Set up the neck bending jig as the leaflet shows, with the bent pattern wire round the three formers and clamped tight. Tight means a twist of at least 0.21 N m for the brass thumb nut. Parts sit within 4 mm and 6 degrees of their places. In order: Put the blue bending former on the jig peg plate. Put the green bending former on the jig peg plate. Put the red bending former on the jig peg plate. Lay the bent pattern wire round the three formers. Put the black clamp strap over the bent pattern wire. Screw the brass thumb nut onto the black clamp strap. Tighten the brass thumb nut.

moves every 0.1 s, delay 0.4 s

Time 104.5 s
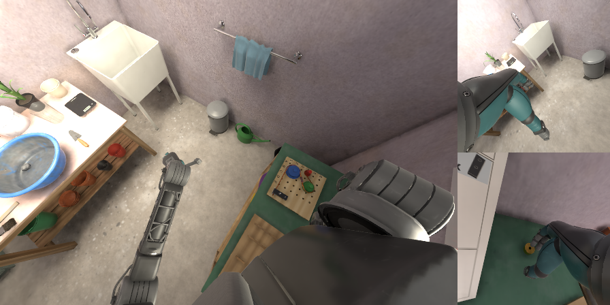C569 R588732131499600500549500413049t515515624i524578625m506579626r490540566e583644230 L443675300500600499567499426096t515512623i521394624m504394625r487393622e435636194

R500500500
hold
hold
hold
hold
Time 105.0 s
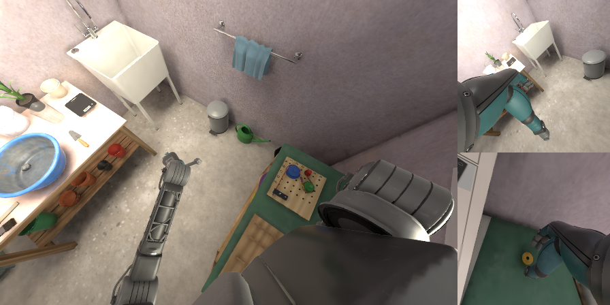C569 R589731128500600500553500415049t515515624i524578625m506579626r490540566e583642227 L443675300500600499567499426096t515512623i521394624m504394625r487393622e435636194

R501503499t500504500i500498500m500498499
R501507499t500509499i500496500m500496499r500500498
R501512498t500501500i500499500m500499500r500500501
R500515498r500500501
R500514499e498494486
R500510500e501495489
Re502498494
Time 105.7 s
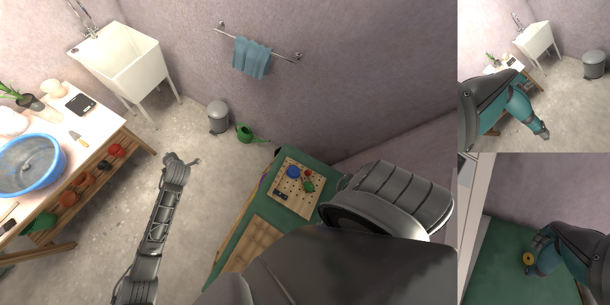C569 R590734128500600500553500415040t515521624i524576625m506576625r490540565e582642225 L443675300500600499567499426096t515512623i521394624m504394625r487393622e435636194

R501502500
hold
R500500500
Rt500505500i500495500m500495500
hold
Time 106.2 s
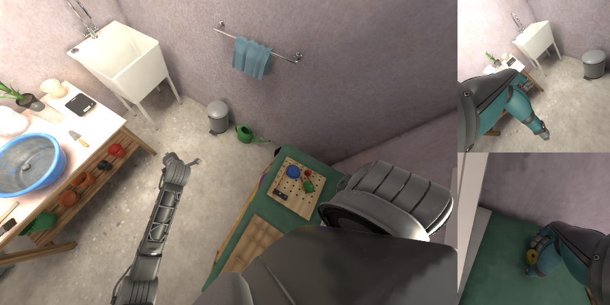C569 R590739128500600500553500415045t515517624i524577625m506577625r490540566e581640220 L443675300500600499567499426096t515512623i521394624m504394625r487393622e435636194

Rt500505500i500495500m500495500
Rt500504500i500495500m500495500
Rt500504500i500495500m500495500
Rt500504500i500495500m500495500
Rt500504500i500495500m500495500
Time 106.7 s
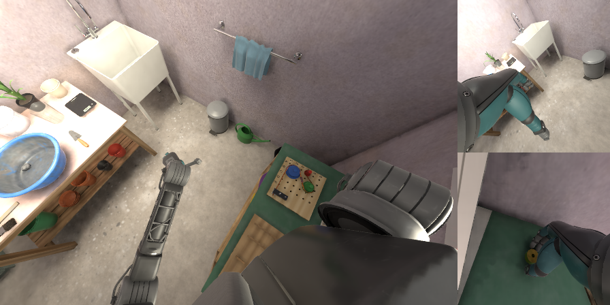C569 R590739128500600500553500415036t515521624i524572625m506573625r490540566e581640220 L443675300500600499567499426096t515512623i521394624m504394625r487393622e435636194

Rt500504500i500495500m500495500
Rt500504499i500498499m500498499
Rt501513496i499495498m500495497r500500498
Rt502522493i499492497m500491496r500500497
R500500500t502523493i498490497m500490496
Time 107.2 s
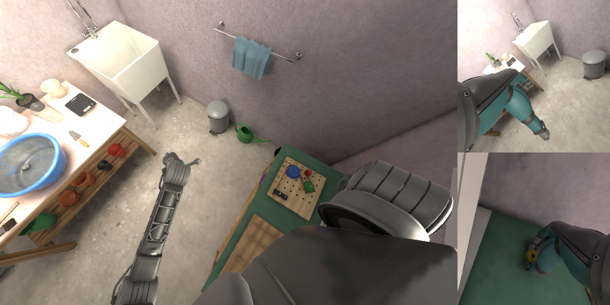C569 R590739128500600500553500415026t515525625i524566626m506566626r490540566e581640220 L443675300500600499567499426096t515512623i521394624m504394625r487393622e435636194

Ri498489497m500489496r500500497
Rr500500497
hold
Rr500500497
hold
R500499500r500501497
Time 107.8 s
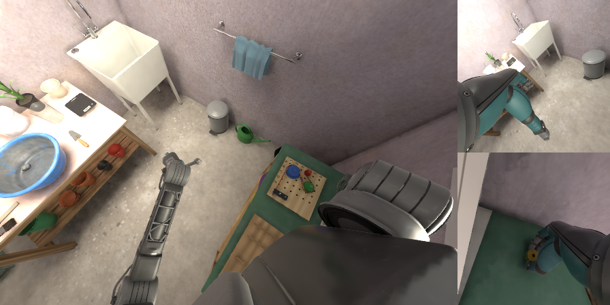C569 R590739128500600500553500415024t515527624i523565625m507566625r490540562e581640220 L443675300500600499567499426096t515512623i521394624m504394625r487393622e435636194

R500495500
R501491500e509500504
R501482500m499489496r500501499e516500508
R500473499e519500512
R499464499500499500500e520501515
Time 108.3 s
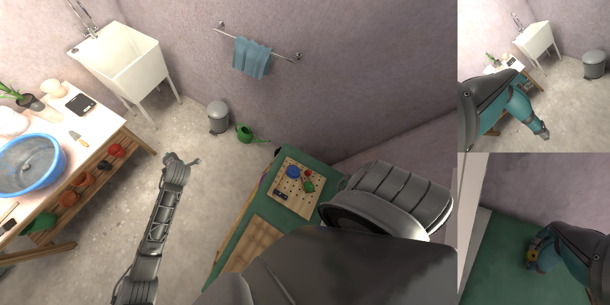C569 R590738128500600500553500415024t515527624i523565625m507566625r490541558e582640221 L443675300500600499567499426096t515512623i521394624m504394625r487393622e435636194

R499460502r499501499e519501517
R497465512500500500500
R493475525501501500500
R488488540501502500500
R485496549
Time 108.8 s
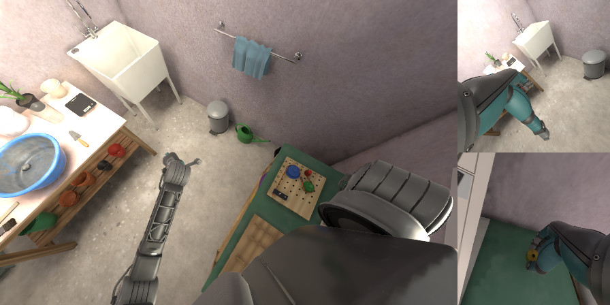C569 R589726128500600499553500415024t515527624i523565625m506566625r490542557e591641227 L443675300500600499567499426096t515512623i521394624m504394625r487393622e435636194

R484501554500502500500
R483501554500502500500
R484500553501502500500
R484500554501502500500
R484500554500503500500
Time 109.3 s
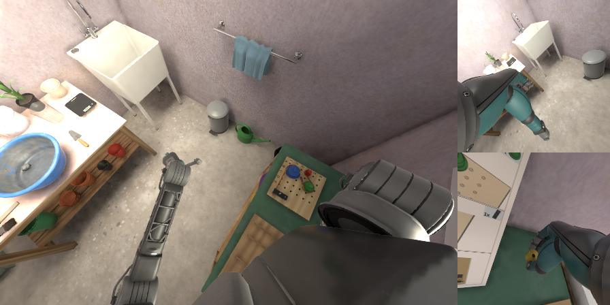C569 R584717148500600500551500414024t515527624i523565625m506566625r489543556e597643248 L443675300500600499567499426096t515512623i521394624m504394625r487393622e435636193

R483500554
R484500554501502501500
R483500554501502501500
R485500554501502500500
R484500553500502500500
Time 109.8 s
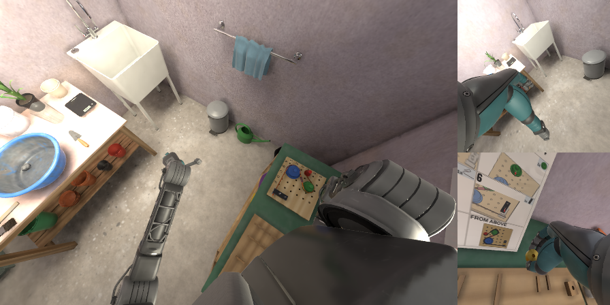C569 R576717173500600500548499412024t515527624i523565625m506566625r489543556e600640271 L443675300500600499567499426096t515512623i521394624m504394625r487393622e435636193

R484500553500502500500
R484500554500502500500
R484500555501502500500
R484499554501502500500
R484499554500502500500
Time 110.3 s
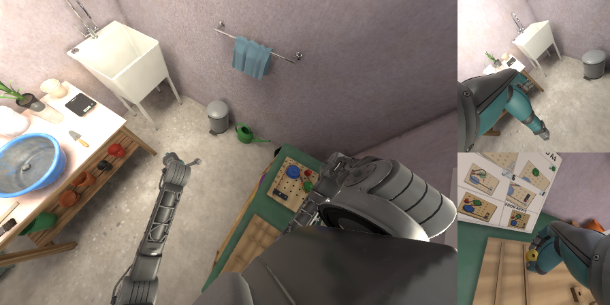C569 R567717203500600500545500410024t515527624i523565625m506566625r489543556e601632290 L443675300500600499567499426096t515512623i521394624m504394625r487393622e435636194

R484500554500502500500
R484500554501503500500
R484500554
R484499554500502500500
R483499555500502500500
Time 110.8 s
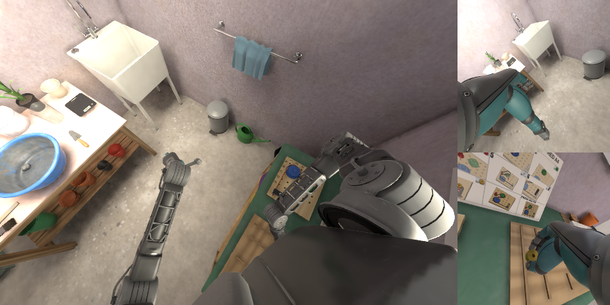C569 R560716229500600500542500409024t515527624i523565625m506566625r489543556e602622304 L443675300500600499567499426096t515512623i521394624m504394625r487393622e435636194

R484500554500502500500
R484500554501502500500
R484499553501502500500
R485499551500502500500t501521494
R488499542500502500500
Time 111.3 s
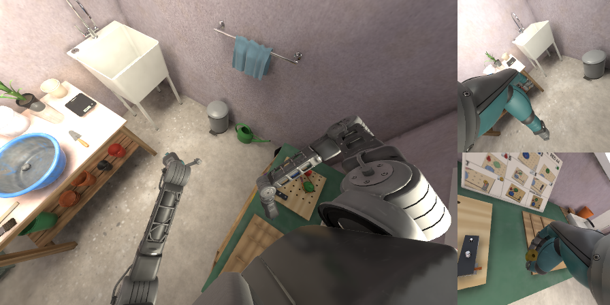C569 R551717259500600500538501407024t515527624i523565625m506566625r489543556e601614312 L443675300500600499567499426096t515512623i521394624m504394625r487393622e435636194

R491500530
R496500515
hold
hold
hold
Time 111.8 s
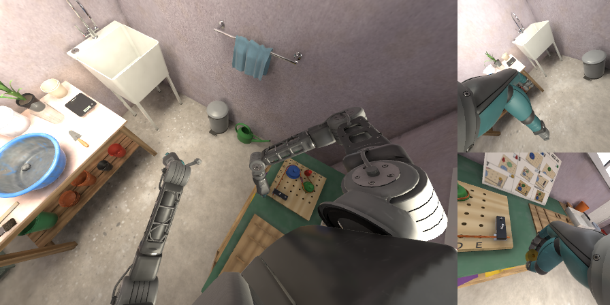C569 R544717282500600501535501406024t515527624i523565625m506566625r489543556e598611315 L443675300500600499567499426096t515512623i521394624m504394625r487393622e435636194

R500500500 B500500499
B500500491
B500500477
B500499459
B500499445
B500499434
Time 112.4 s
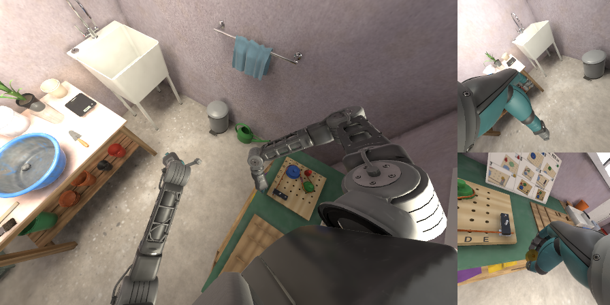C569 R544717284500600501535501406024t515527624i523565625m506566625r489543556e598611316 L442675300500600499567499426096t515512623i521394624m504394625r487393622e435636194

B500500429
B500500428
B500499432
B500499440
B501499453
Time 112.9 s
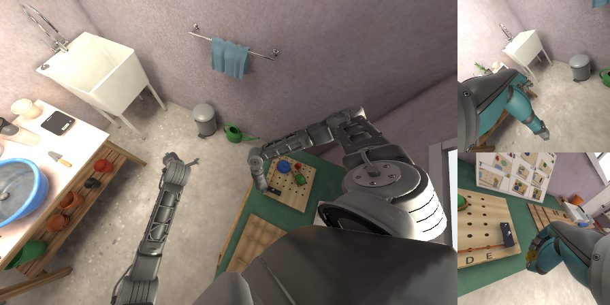C569 R544717284500600501535501406024t515527624i523565625m506566625r489543556e598611315 L443675300500600499567499426096t515512623i521394624m504394625r487393622e435636194

B501500470
B500500487
hold
hold
hold
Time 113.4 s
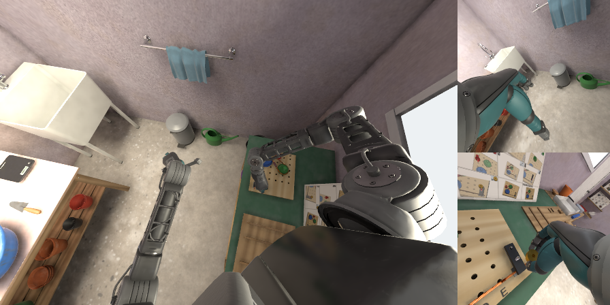C569 R544717284500600501535501406024t515527624i523565625m506566625r489543556e599611315 L443675300500600499567499426096t515512623i521394624m504394625r487393622e435636194

hold
hold
R500503500
R501506501
R501510501
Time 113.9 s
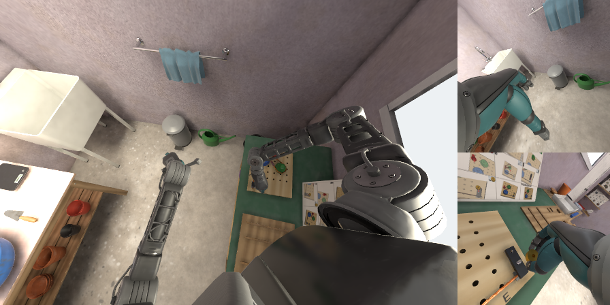C569 R544717284500600501535501406024t515527624i523565625m506566625r489543556e598611316 L443675300500600499567499426096t515512623i521394624m504394625r487393622e435636194

R501512501500500501500
R501511501
R501508501
hold
R500501500
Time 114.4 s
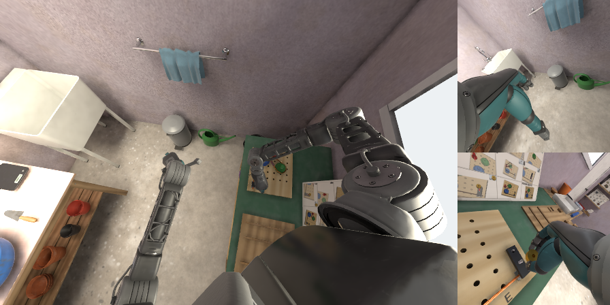C569 R544720284499600501535501406024t515527624i523565625m506566625r489543556e597613315 L443675300500600499567499426096t515512623i521394624m504394625r487393622e435636194

R500500500
hold
hold
hold
hold
R501501500
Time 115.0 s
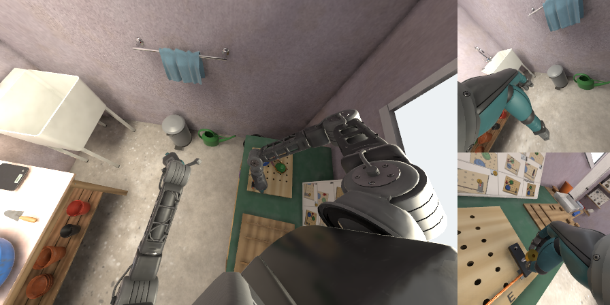C569 R544723284499600501535501406024t515527624i523565625m506566625r489543556e596614314 L443675300500600499567499426096t515512623i521394624m504394625r487393622e435636194

R501502501499500499500
R502503501
R502503502498500499500
R503504501
R502504501499500499500
R501505501
R501505501
R500505500
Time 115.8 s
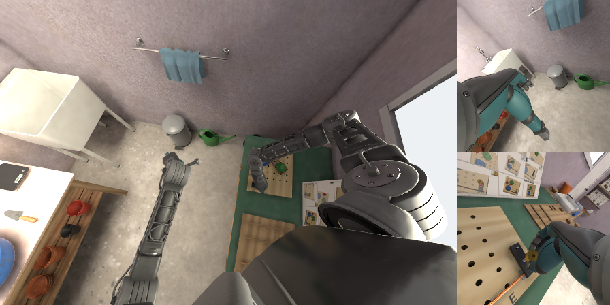C569 R545724285500600499535499406024t515527624i523565625m506566625r489543556e596615314 L443675300500600499567499426096t515512623i521394624m504394625r487393622e435636194

R500505499
R500505499
R500505500
R500505500
R500505500
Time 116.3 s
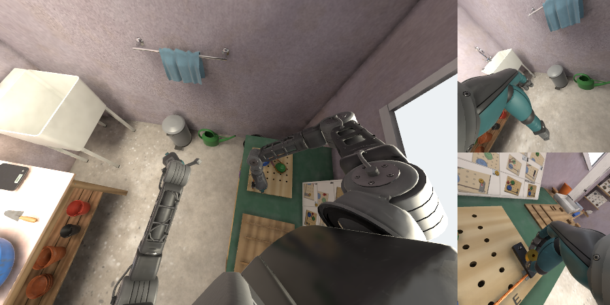C569 R545727285501600498535498406024t514527624i523565625m506566625r489543556e594616313 L443675300500600499567499426096t515512623i521394624m504394625r487393622e435636194

R500503499t503522493i499490497
R500500499
hold
hold
hold
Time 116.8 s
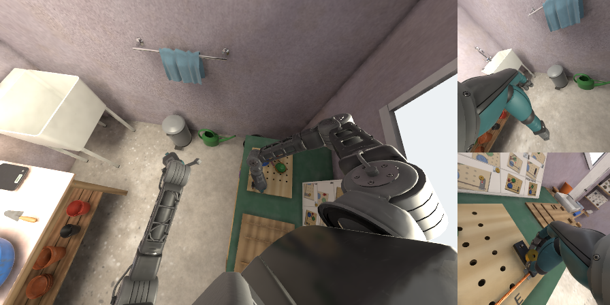C569 R545729285501600498535498406023t514527624i523565625m506566625r489543556e594617313 L443675300500600499567499426096t515512623i521394624m504394625r487393622e435636194

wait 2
R500499499t501513497i499494499m500494498
R500498499t500502500i500499500m500499500
R505498501t500498500i500502500m500502500
R511498505t500497500i500504500m500504500
R512499513t500497500i500505500m500504500
R506500517i500503500
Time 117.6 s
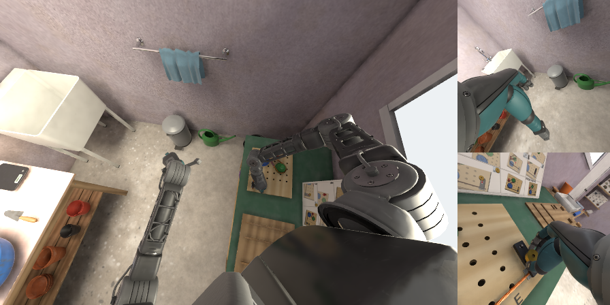C569 R545728285501600499535498406025t515526624i524565625m506566625r489543556e594617313 L443675300500600499567499426096t515512623i521394624m504394625r487393622e435636194

R492500508
R479500495m500498499
R469500491m499495499
R467500491m499493498
R486500483
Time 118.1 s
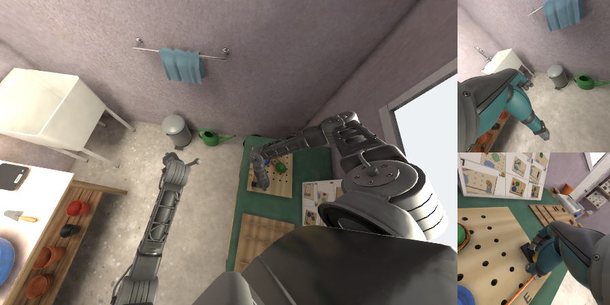C569 R548728289502600498535498406036t514522625i524570625m507575626r489543556e595615313 L443675300500600499567499426096t515512623i521394624m504394625r487393622e435636194

R508500475i499493499m500499500
R521500483i499498499m500501500r500499502
R519500502i500501500m500502501r500499505
R520500508t503503499
R524500506t507504499r501499504
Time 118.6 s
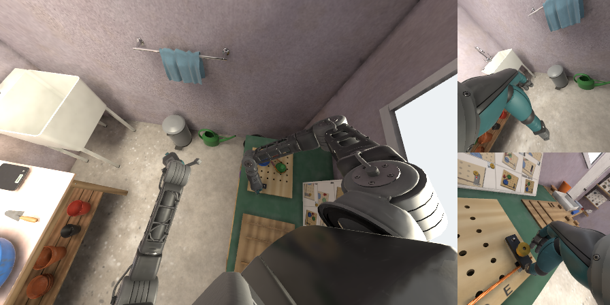C569 R543728280501600499535498406034t513520625i524569625m506570625r489543556e592619312 L443675300500600499567499426096t515512623i521394624m504394625r487393622e435636194

R517500517t510507500
R504501528t510512499
R486501520t504507499r500500501
R476500500t499501500m501500500r500500502
R469500490t497498501e480509501
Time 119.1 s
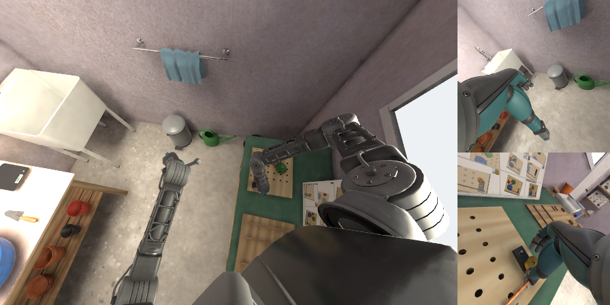C569 R550728286501600498535498406036t516520624i524571625m506571626r490541562e597615312 L443676300500600499567499426096t515512623i521394624m504394625r487393622e435636194

R469500491m500494498
R486499484m500496498
R508500474m500499500
R521500483r500499501
R519500501m500501501r500499502
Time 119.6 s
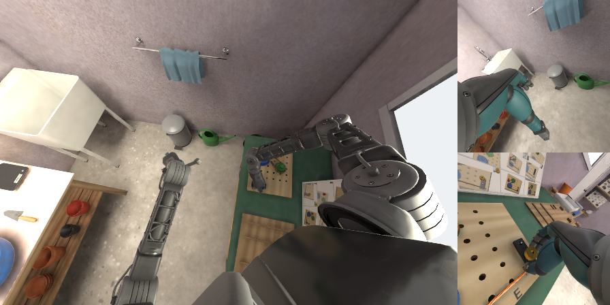C569 R540728286501600498535498406037t516522624i525576626m507572626r490541564e590619313 L443676300500600499567499426096t515512623i521394624m504394625r487393622e435636194

R521500507
R525500506t506504500
R518500517t509507500
R504501528t509512499
R485501520t503507499
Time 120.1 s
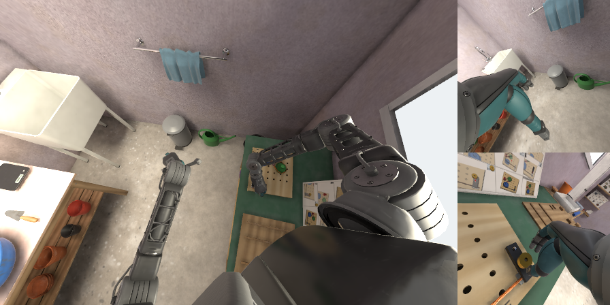C569 R546728282500600499535499406040t508516625i524571625m507571626r490540565e595617312 L442676300500600499567499426096t515512623i521394624m504394625r487393622e436636193

R476500500t499501500
R469500490t498498500i500501500m499496499
R468500492t498498500m499494498
R486499483i499497500
R508499474i498494499
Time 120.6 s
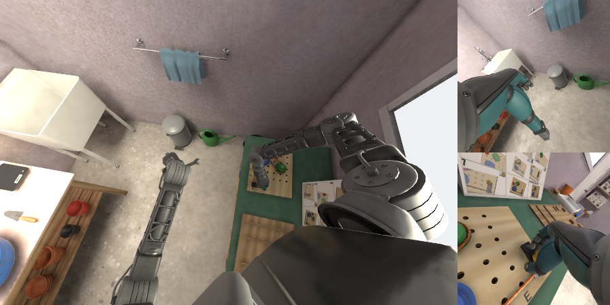C569 R545728287502600498535497406035t517524624i524572625m507576627r490540566e594617313 L443676300500600499567499426096t515512623i521394624m504394625r487393622e435636194

R522500483i499497500m500501500
R519500502i500499500
R520500507i501500500
R524500506t507504500e511490503
R518501517t509507500i500501500e505492505
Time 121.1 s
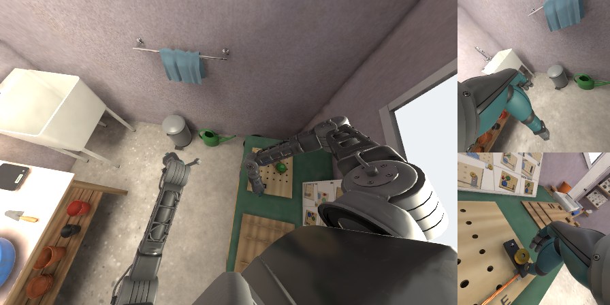C569 R544728280501600499535499406037t511519624i523571625m506571625r490540566e593619312 L443676300500600499567499426096t515512623i521394624m504394625r487393622e435636194

R504501528t509512500
R486501519
R476500499t499501500
R470500491t497498500m499496500
R467500495m499494499
